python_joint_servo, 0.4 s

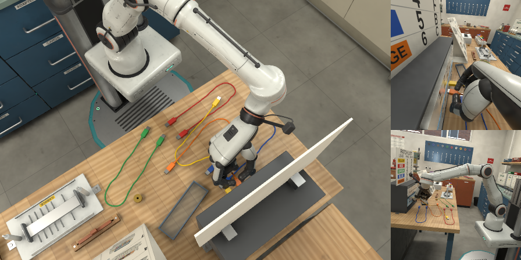R joints -6 27 82 -76 88 119, 739 -116 69, 46 -21 -86, -38 -93 2, 0, tips 22 52 154, 25 82 157, 9 64 89, -14 61 80, -31 59 72. Torso joints 372. Base. Camera 839 -335 955, -31 26 -91, 71 70 -4
arm.servo_j([-0.113, 0.475, 1.429, -1.319, 1.535, 2.077])
arm.gripper.move(0.000)
arm.move_thumb(0.022, 0.052, 0.154)
arm.move_index(0.025, 0.082, 0.157)
arm.move_middle(0.009, 0.064, 0.089)
arm.move_ring(-0.014, 0.061, 0.080)
arm.move_little(-0.031, 0.059, 0.072)
torso.move(0.372)
base.move(0.000, 0.000, 0.000)

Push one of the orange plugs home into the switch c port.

arm.servo_j([-0.111, 0.479, 1.424, -1.316, 1.530, 2.071])
arm.gripper.move(0.006)
arm.move_thumb(0.025, 0.046, 0.155)
arm.move_index(0.025, 0.087, 0.157)
arm.move_middle(0.008, 0.062, 0.104)
arm.move_ring(-0.014, 0.056, 0.089)
arm.move_little(-0.030, 0.056, 0.084)
